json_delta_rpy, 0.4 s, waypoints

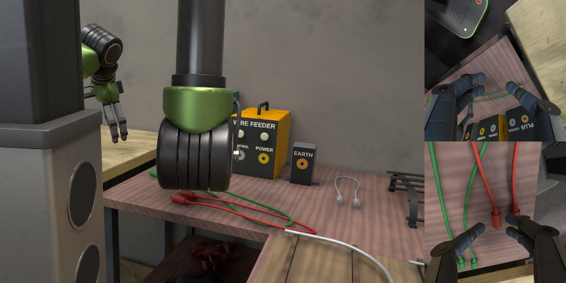R 430 -191 912, 1 24 -97, -91 41 9, 33, tips 0 -25 146, 12 24 146, -12 24 146. L 424 21 1024, 11 -18 -98, 86 51 0, 33, tips 0 26 145, 12 -24 147, -12 -24 147. Base. Camera -425 -260 1219, 97 4 -23, 5 -100 4

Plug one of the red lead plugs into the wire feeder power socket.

{"right": {"position": {"x": 0.4, "y": 7.5, "z": -44.5}, "rotation": {"roll": 0.7, "pitch": -0.2, "yaw": -0.1}, "thumb": {"thumb_x": 0.0, "thumb_y": -0.3, "thumb_z": 0.1}, "index": {"index_x": 0.0, "index_y": 0.6, "index_z": -0.2}, "middle": {"middle_x": 0.0, "middle_y": 0.6, "middle_z": -0.2}}, "left": {"position": {"x": -0.4, "y": 0.0, "z": 0.1}, "thumb": {"thumb_x": 0.0, "thumb_y": 0.2, "thumb_z": -0.7}, "index": {"index_x": 0.0, "index_y": -0.8, "index_z": -0.2}, "middle": {"middle_x": 0.0, "middle_y": -0.8, "middle_z": -0.2}}, "base": {"forward": -0.1, "left": 0.2, "turn_left": 0.0}}
